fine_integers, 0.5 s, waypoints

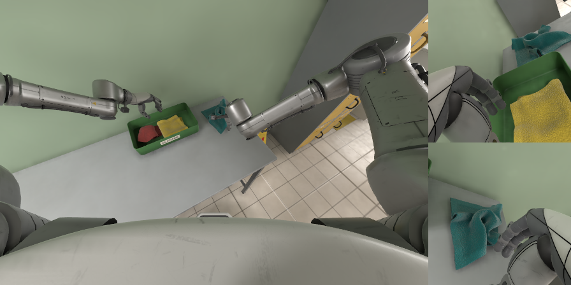R 603 -72 932, 4 0 -100, 100 -5 4, 50, tips 13 18 134, 24 84 135, 7 84 136, -11 84 131. L 663 318 943, 6 -6 -100, -73 68 -8, 49, tips 13 -18 134, 25 -83 135, 7 -83 135, -12 -85 132. Base. Head 0 57. Camera 127 1 1494, 54 0 -84, 0 -100 0
60262,-7205,93226,22591,21408,416,4955,1319,1793,13432,2436,8356,13532,684,8380,13566,-1118,8413,13150,66286,31809,94294,-12323,28498,-1204,4908,1326,-1807,13387,2464,-8328,13542,662,-8342,13544,-1164,-8463,13170,0,0,0,6,9986

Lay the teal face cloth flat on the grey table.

60332,-1683,93252,21810,22270,478,4952,1338,1810,13433,2434,8360,13529,685,8423,13554,-1115,8403,13121,66297,31852,94284,-12324,28494,-1201,4911,1340,-1796,13387,2468,-8336,13539,663,-8338,13547,-1165,-8471,13170,286,-818,-739,23,9985
